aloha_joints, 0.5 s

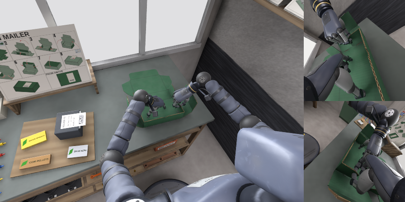R joints 44 27 -38 80 78 -86 -61, 544 -127 41, -1 1 -100, -3 100 1, 0, tips 18 37 106, 19 51 108, 7 45 63, -10 42 56, -22 42 51. L joints 41 12 -41 80 54 -75 -36, 555 1 12, 1 2 -100, -29 96 2, 72, tips 16 11 122, 15 -108 123, 6 -43 74, -10 -40 66, -22 -39 59. Torso joints 641. Base. Camera 93 216 810, 55 -21 -81, -27 -96 7
[0.709, 0.203, -0.709, 1.391, 0.949, -1.308, -0.627, 0.75, 0.016, 0.011, 0.122, 0.015, -0.108, 0.123, 0.006, -0.043, 0.074, -0.010, -0.040, 0.066, -0.022, -0.039, 0.059, 0.772, 0.472, -0.667, 1.388, 1.364, -1.494, -1.061, 0.00, 0.018, 0.037, 0.106, 0.019, 0.051, 0.108, 0.007, 0.045, 0.063, -0.010, 0.042, 0.056, -0.022, 0.042, 0.051, 0.641, 0.000, 0.000, 0.000]

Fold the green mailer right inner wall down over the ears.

[0.694, 0.199, -0.716, 1.361, 0.953, -1.291, -0.651, 0.71, 0.019, 0.008, 0.122, 0.018, -0.111, 0.122, 0.006, -0.043, 0.075, -0.010, -0.040, 0.066, -0.022, -0.040, 0.059, 0.847, 0.483, -0.632, 1.430, 1.383, -1.541, -1.005, 0.00, 0.018, 0.036, 0.106, 0.019, 0.052, 0.108, 0.007, 0.045, 0.063, -0.010, 0.041, 0.056, -0.021, 0.042, 0.051, 0.640, 0.000, 0.000, -0.001]
